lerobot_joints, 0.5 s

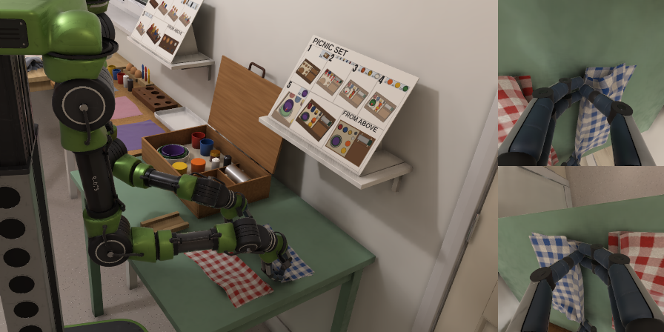R joints 0 -1 93 26 -37 149, 590 -182 33, 31 10 -95, -90 -29 -32, 0, tips 0 -6 145, 12 5 147, -12 5 147. L joints -36 1 91 -52 -59 -114, 529 35 32, 31 10 -95, 91 25 32, 0, tips 0 7 146, 12 -5 147, -12 -4 147. Torso joints 642. Base. Camera 122 -1214 1027, 27 83 -49, 96 -26 9
{"right_j1.pos": 0.4, "right_j2.pos": -0.8, "right_j3.pos": 92.6, "right_j4.pos": 26.3, "right_j5.pos": -37.3, "right_j6.pos": 148.5, "right_grip.pos": 0, "right_thumb_x.pos": 0.0, "right_thumb_y.pos": -5.6, "right_thumb_z.pos": 145.3, "right_index_x.pos": 11.5, "right_index_y.pos": 4.9, "right_index_z.pos": 147.0, "right_middle_x.pos": -11.5, "right_middle_y.pos": 5.1, "right_middle_z.pos": 146.6, "left_j1.pos": -35.6, "left_j2.pos": 0.7, "left_j3.pos": 90.8, "left_j4.pos": -51.8, "left_j5.pos": -58.8, "left_j6.pos": -114.1, "left_grip.pos": 0, "left_thumb_x.pos": 0.0, "left_thumb_y.pos": 6.9, "left_thumb_z.pos": 145.6, "left_index_x.pos": 11.5, "left_index_y.pos": -4.6, "left_index_z.pos": 146.9, "left_middle_x.pos": -11.5, "left_middle_y.pos": -3.6, "left_middle_z.pos": 147.2, "t1.pos": 642.4, "forward.pos": 0.0, "left.pos": 0.0, "turn_left.pos": 0.0}

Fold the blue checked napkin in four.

{"right_j1.pos": 0.4, "right_j2.pos": -1.0, "right_j3.pos": 92.6, "right_j4.pos": 26.4, "right_j5.pos": -37.1, "right_j6.pos": 148.3, "right_grip.pos": 0, "right_thumb_x.pos": 0.0, "right_thumb_y.pos": -8.1, "right_thumb_z.pos": 142.8, "right_index_x.pos": 11.5, "right_index_y.pos": 8.9, "right_index_z.pos": 145.1, "right_middle_x.pos": -11.5, "right_middle_y.pos": 9.1, "right_middle_z.pos": 144.5, "left_j1.pos": -35.8, "left_j2.pos": 0.6, "left_j3.pos": 90.8, "left_j4.pos": -51.9, "left_j5.pos": -58.9, "left_j6.pos": -113.8, "left_grip.pos": 0, "left_thumb_x.pos": 0.0, "left_thumb_y.pos": 8.4, "left_thumb_z.pos": 143.1, "left_index_x.pos": 11.5, "left_index_y.pos": -9.2, "left_index_z.pos": 144.9, "left_middle_x.pos": -11.5, "left_middle_y.pos": -8.1, "left_middle_z.pos": 145.2, "t1.pos": 642.4, "forward.pos": 0.0, "left.pos": 0.0, "turn_left.pos": 0.0}
